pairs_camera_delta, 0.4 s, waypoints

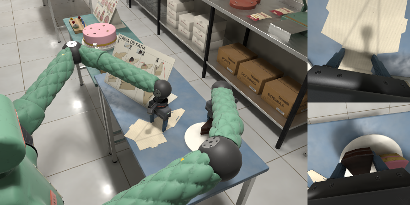R 291 108 1291, 1 76 65, 53 55 -65, 65. L 21 109 1333, -8 81 59, -69 -47 56, 76. Camera 960, 0 -76 -65

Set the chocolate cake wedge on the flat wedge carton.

R: position x=-2 y=-19 z=-13 rotation rx=+0.1 ry=-0.3 rz=+0.4 grip=-5 | L: position x=+1 y=+35 z=-36 rotation rx=-0.7 ry=-13.5 rz=-11.4 grip=+1
